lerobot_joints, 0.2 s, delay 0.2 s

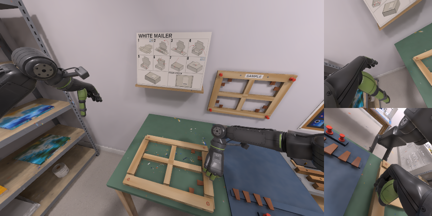R joints 91 43 -117 88 124 -83 -124, 386 -231 27, 1 -1 -100, -94 35 -1, 0, tips 21 44 80, 17 47 124, 6 44 74, -10 40 66, -23 38 59. L joints 94 64 -61 102 76 -91 34, 502 331 337, 1 0 -100, -100 0 -1, 96, tips 15 12 123, 21 -106 124, 4 -106 125, -13 -107 122, -28 -104 102. Torso joints 398. Base. Camera 112 5 588, 84 4 -54, 5 -100 0
{"right_j1.pos": 91.0, "right_j2.pos": 43.3, "right_j3.pos": -116.6, "right_j4.pos": 88.4, "right_j5.pos": 124.3, "right_j6.pos": -82.8, "right_j7.pos": -124.4, "right_grip.pos": 0, "right_thumb_x.pos": 21.0, "right_thumb_y.pos": 44.3, "right_thumb_z.pos": 80.4, "right_index_x.pos": 17.5, "right_index_y.pos": 46.9, "right_index_z.pos": 124.3, "right_middle_x.pos": 5.9, "right_middle_y.pos": 43.6, "right_middle_z.pos": 74.3, "right_ring_x.pos": -9.8, "right_ring_y.pos": 40.5, "right_ring_z.pos": 65.9, "right_little_x.pos": -22.6, "right_little_y.pos": 38.4, "right_little_z.pos": 59.5, "left_j1.pos": 93.8, "left_j2.pos": 63.7, "left_j3.pos": -60.6, "left_j4.pos": 102.3, "left_j5.pos": 75.8, "left_j6.pos": -91.4, "left_j7.pos": 34.5, "left_grip.pos": 100, "left_thumb_x.pos": 15.0, "left_thumb_y.pos": 12.0, "left_thumb_z.pos": 123.1, "left_index_x.pos": 21.1, "left_index_y.pos": -105.7, "left_index_z.pos": 124.2, "left_middle_x.pos": 4.0, "left_middle_y.pos": -106.2, "left_middle_z.pos": 125.3, "left_ring_x.pos": -12.5, "left_ring_y.pos": -106.9, "left_ring_z.pos": 121.5, "left_little_x.pos": -28.1, "left_little_y.pos": -104.4, "left_little_z.pos": 102.2, "t1.pos": 398.2, "forward.pos": 0.0, "left.pos": 0.0, "turn_left.pos": 0.0}

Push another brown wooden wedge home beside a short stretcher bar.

{"right_j1.pos": 93.7, "right_j2.pos": 44.8, "right_j3.pos": -114.7, "right_j4.pos": 90.6, "right_j5.pos": 125.2, "right_j6.pos": -86.0, "right_j7.pos": -122.3, "right_grip.pos": 0, "right_thumb_x.pos": 21.6, "right_thumb_y.pos": 44.6, "right_thumb_z.pos": 79.9, "right_index_x.pos": 17.4, "right_index_y.pos": 48.6, "right_index_z.pos": 125.4, "right_middle_x.pos": 5.7, "right_middle_y.pos": 43.5, "right_middle_z.pos": 74.0, "right_ring_x.pos": -9.9, "right_ring_y.pos": 39.7, "right_ring_z.pos": 66.4, "right_little_x.pos": -22.6, "right_little_y.pos": 38.4, "right_little_z.pos": 59.4, "left_j1.pos": 93.3, "left_j2.pos": 64.0, "left_j3.pos": -60.8, "left_j4.pos": 102.7, "left_j5.pos": 75.6, "left_j6.pos": -90.8, "left_j7.pos": 34.7, "left_grip.pos": 100, "left_thumb_x.pos": 15.0, "left_thumb_y.pos": 12.0, "left_thumb_z.pos": 123.1, "left_index_x.pos": 21.1, "left_index_y.pos": -105.6, "left_index_z.pos": 124.2, "left_middle_x.pos": 4.0, "left_middle_y.pos": -106.2, "left_middle_z.pos": 125.3, "left_ring_x.pos": -12.6, "left_ring_y.pos": -106.9, "left_ring_z.pos": 121.5, "left_little_x.pos": -28.2, "left_little_y.pos": -104.4, "left_little_z.pos": 102.2, "t1.pos": 402.1, "forward.pos": 0.0, "left.pos": -0.2, "turn_left.pos": 0.0}
